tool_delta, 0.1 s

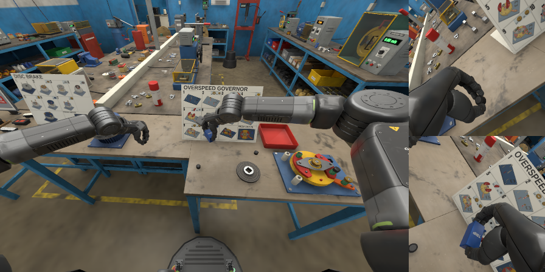R 26 437 447, 0 100 0, -46 0 89, 50, tips 15 15 124, 24 80 125, 6 80 125, -10 43 56, -22 42 51. L -283 468 438, 1 100 0, -13 0 -99, 13, tips 15 -30 124, 23 -58 125, 6 -59 126, -10 -43 56, -22 -42 51. Base. Head 0 45. Camera 577, 0 71 70, 100 0 0

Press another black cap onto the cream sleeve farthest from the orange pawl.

R500500500500500500485t503540488i498478496m499479494r500500500l500500500 L500500500500500500487t502485495i498512496m500504498r500500500l500500501 B493451517
